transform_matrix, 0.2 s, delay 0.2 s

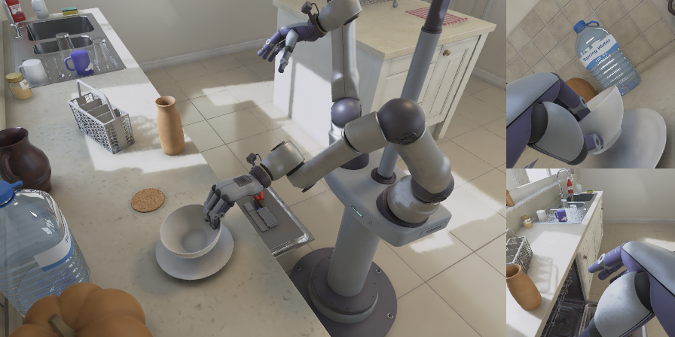R 331 -225 324, 63 3 -78, 0 -100 -4, 106, tips 16 -12 136, 28 115 137, 5 116 138, -18 116 134. L 648 92 81, 57 12 -82, -80 -17 -58, 0, tips 17 -42 136, 23 -58 137, 6 -56 137, -13 -61 133. Camera 797 686 770, -31 -69 -65, -92 40 0
right matrix: 0.778 -0.003 0.628 0.331 -0.025 -0.999 0.026 -0.225 0.628 -0.036 -0.778 0.324; gripper: 0.106; thumb: 0.016 -0.012 0.136; index: 0.028 0.115 0.137; middle: 0.005 0.116 0.138; ring: -0.018 0.116 0.134
left matrix: 0.203 -0.799 0.566 0.648 -0.979 -0.166 0.117 0.092 0.001 -0.578 -0.816 0.081; gripper: 0.000; thumb: 0.017 -0.042 0.136; index: 0.023 -0.058 0.137; middle: 0.006 -0.056 0.137; ring: -0.013 -0.061 0.133

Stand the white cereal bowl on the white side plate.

left matrix: 0.204 -0.795 0.571 0.648 -0.979 -0.165 0.119 0.088 0.000 -0.583 -0.812 0.058; thumb: 0.020 -0.070 0.124; index: 0.022 -0.042 0.130; middle: 0.005 -0.049 0.133; ring: -0.013 -0.058 0.132
